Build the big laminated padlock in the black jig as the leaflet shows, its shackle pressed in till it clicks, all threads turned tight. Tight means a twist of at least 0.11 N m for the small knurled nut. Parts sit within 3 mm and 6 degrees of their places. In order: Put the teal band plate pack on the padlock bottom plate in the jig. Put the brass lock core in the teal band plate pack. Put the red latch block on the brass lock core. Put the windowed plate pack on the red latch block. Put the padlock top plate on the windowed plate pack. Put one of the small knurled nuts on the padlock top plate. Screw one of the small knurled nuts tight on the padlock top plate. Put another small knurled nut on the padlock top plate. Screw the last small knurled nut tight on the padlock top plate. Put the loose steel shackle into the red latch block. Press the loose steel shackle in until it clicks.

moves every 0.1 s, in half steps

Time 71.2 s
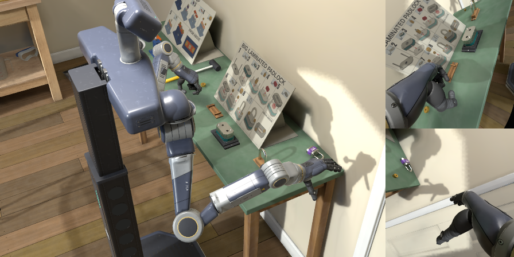C540 R592794523557582495559463572096t515488623i521606624m504606625r487607622l472604602e481787479 L479816686499600501403499526015t517474607i517432608m506457575r490460566l479461559e442805634

L478504525500510500500t500500499e460500538
L478504527500510500500e462498537
L473504534500514498500e459494546
L465506545500518498500e453488556
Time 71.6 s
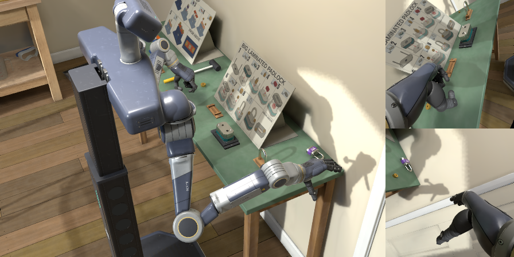C540 R592794523557582495559463571096t515488623i521606624m504606625r487607622l472604602e481787479 L474817693500600501407500536015t517474606i517432608m506457575r490460566l479461559e433805642

L460506551500520500500e451482559
L455508556500522500500e450474563
L445510569500528500500e444464575
L435512579500532500500e445454583
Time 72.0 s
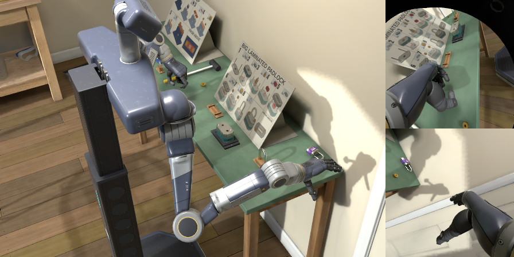C540 R592794523557582495559463572096t515488623i521606624m504606625r487607622l472604602e481787479 L463820707500600500415500553015t517474606i517432608m506457575r490460566l479461559e422799657

L433516585500534500500e455446582
L442520576500530500500e467444572
L455526558500524500500e469448556
L468530538500516500500e477462535
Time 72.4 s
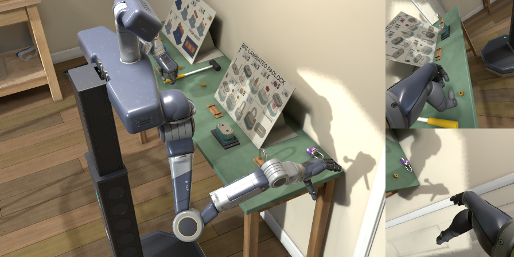C540 R592794523557582495559463572096t515488623i521606624m504606625r487607622l472604602e481787479 L452825722500600499428500569015t517474606i517432608m506457575r490460566l479461559e413787672

L485530516e490484515
L496524501502502500500
L500512498
hold
